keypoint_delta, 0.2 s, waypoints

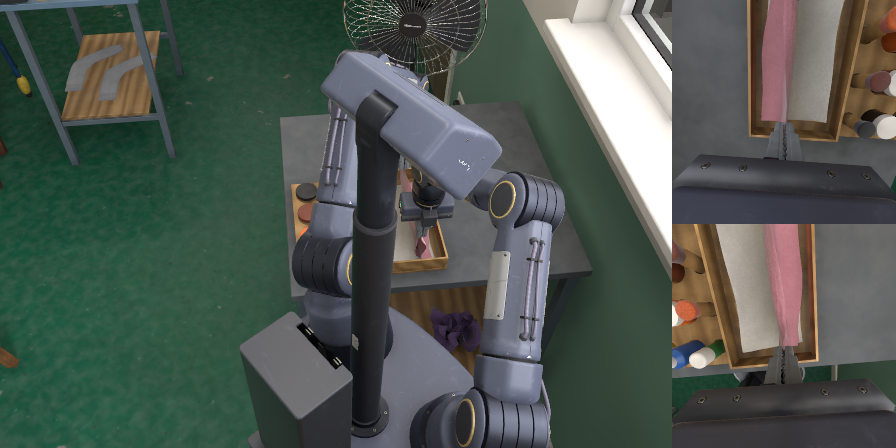R 184 1137 953, -1 100 9, 100 0 9, 2. L 158 1138 1172, 1 100 -8, -100 0 -9, 2. Base. Camera 1238, -1 76 65, 100 1 0

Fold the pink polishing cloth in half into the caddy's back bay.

R488512499495500500504500500 L488512499495500500504500501 B500500500
